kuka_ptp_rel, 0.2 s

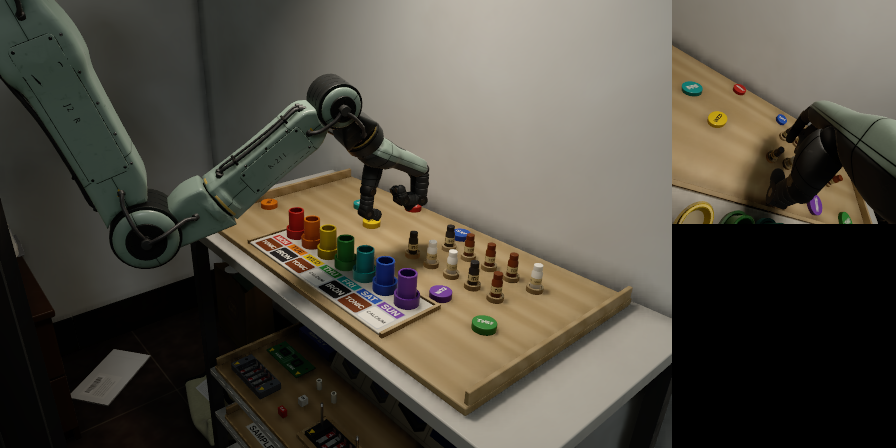R joints -18 11 115 7 -87 -8, 581 210 105, 4 2 -100, 88 48 5, 32, tips 21 21 134, 22 90 133, 8 53 89, -14 49 79. Torso joints 613. Base. Camera 485 -733 528, -1 90 -43, 100 1 0

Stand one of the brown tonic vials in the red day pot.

PTP_REL {A1 1.20, A2 3.47, A3 -5.21, A4 0.78, A5 1.61, A6 -1.19}
GRIP(21.9)
SET_thumb({thumb_x 0.9, thumb_y 6.5, thumb_z -3.2})
SET_index({index_x 0.2, index_y -6.9, index_z 0.5})
